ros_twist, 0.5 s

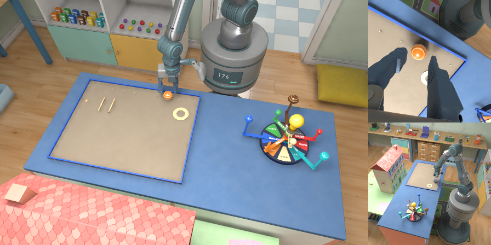R 378 -225 73, -1 1 -100, -21 98 2, 50. Base. Camera 1154 13 1009, -54 -14 -83, -22 97 -1

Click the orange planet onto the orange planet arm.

twist: {linear: {x: -0.003, y: -0.010, z: -0.004}, angular: {x: 0.00, y: 0.01, z: -0.05}}
gripper: {position: 0.050}
cmd_vel: {linear: {x: 0.000, y: 0.000}, angular: {z: 0.000}}
